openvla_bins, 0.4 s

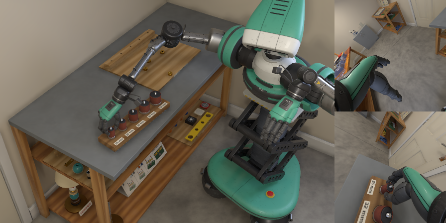R -241 79 1800, -3 75 66, -78 39 -49, 25, tips 15 25 124, 24 65 126, 6 65 126, -10 43 56, -22 42 51. L 373 64 1471, -1 74 67, 73 -46 51, 96, tips 15 12 123, 21 -106 124, 4 -106 125, -13 -107 122, -28 -104 102. Base. Camera 1337, 1 -74 -67

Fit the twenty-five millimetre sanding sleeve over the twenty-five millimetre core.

129 120 122 128 128 128 96 128 123 128 128 134 128 128 135 128 128 127 131 128 128 130 128 128 128 128 128 128 255 128 128 128 128 128 128 128 128 128 128 128 128 128 128 128 128 128 128
